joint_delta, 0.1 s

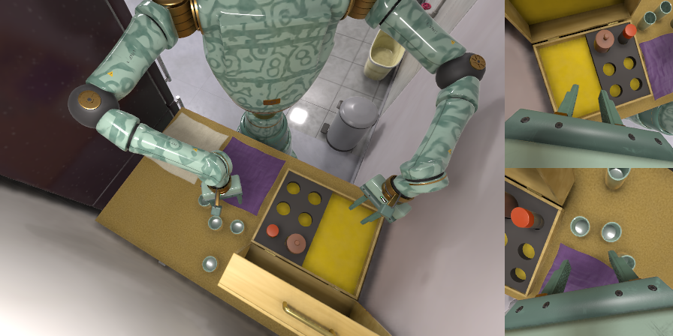R joints 92 40 -118 106 -131 68 -129, 459 -189 127, 20 3 -98, 10 -100 -1, 70. L joints 76 43 -81 85 109 -75 -5, 556 192 200, 18 -36 -91, -90 -43 -1, 38. Torso joints 410. Base. Camera 656 -112 880, -38 2 -93, 12 99 -2

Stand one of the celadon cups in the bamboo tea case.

R512598463595422482515500 L500500500500500500501500 B500500500
